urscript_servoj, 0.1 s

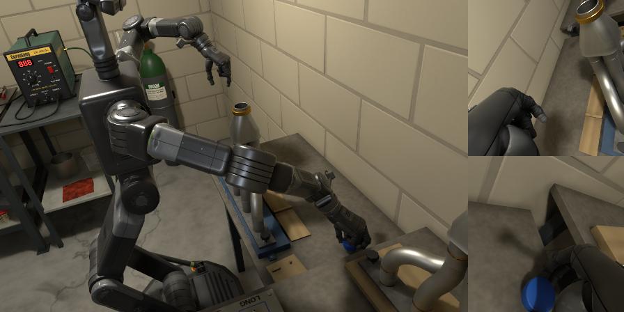R joints 79 46 -122 76 -137 51 -71, 536 -412 41, 0 0 -100, 71 -71 0, 38, tips 15 19 124, 25 72 126, 6 71 125, -10 40 60, -21 40 54. L joints 134 68 -117 129 104 -56 13, 355 191 397, -3 0 -100, -69 72 2, 36, tips 15 -12 124, 15 -81 125, 6 -44 74, -10 -40 66, -21 -39 59. Torso joints 368. Base. Camera 69 -1062 876, 19 82 -53, 94 -31 -13
servoj([1.3838, 0.8094, -2.1344, 1.3219, -2.3833, 0.8841, -1.2472]) # right
rq_move(155) # right
set_thumb([0.015, 0.019, 0.124]) # right
set_index([0.025, 0.072, 0.126]) # right
set_middle([0.006, 0.071, 0.125]) # right
set_ring([-0.010, 0.040, 0.060]) # right
set_little([-0.021, 0.040, 0.054]) # right
servoj([2.3347, 1.1899, -2.0397, 2.2491, 1.8108, -0.9844, 0.2316]) # left
rq_move(160) # left
set_thumb([0.015, -0.012, 0.124]) # left
set_index([0.015, -0.081, 0.125]) # left
set_middle([0.006, -0.044, 0.074]) # left
set_ring([-0.010, -0.040, 0.066]) # left
set_little([-0.021, -0.039, 0.059]) # left
set_torso([0.368])
set_base([0.000, 0.000, 0.0000])

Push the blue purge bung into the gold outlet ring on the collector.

servoj([1.4857, 0.8506, -2.1634, 1.4192, -2.3304, 0.9284, -1.2958]) # right
rq_move(195) # right
set_thumb([0.019, 0.056, 0.112]) # right
set_index([0.022, 0.052, 0.120]) # right
set_middle([0.006, 0.052, 0.118]) # right
set_ring([-0.010, 0.041, 0.057]) # right
set_little([-0.021, 0.041, 0.052]) # right
set_thumb([0.015, -0.011, 0.124]) # left
set_index([0.015, -0.082, 0.125]) # left
set_base([0.000, 0.000, 0.0001])
